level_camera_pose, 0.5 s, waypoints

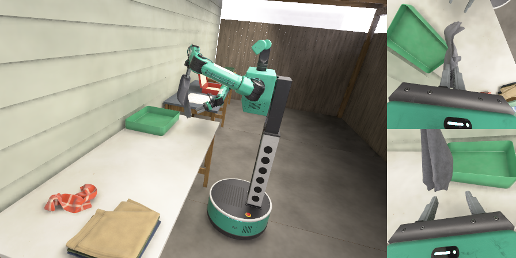R 100 649 1887, -86 49 -13, -15 0 99, 64. L -16 350 1839, -18 98 -9, 41 -1 -91, 7. Base. Camera 845, 4 40 92, 100 -10 0
R525662722414549487485500599064 L496588710482598491541499409007 B500500500

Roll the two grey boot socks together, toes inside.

R525662720413548489487499599067 L496588710484598487561499420005
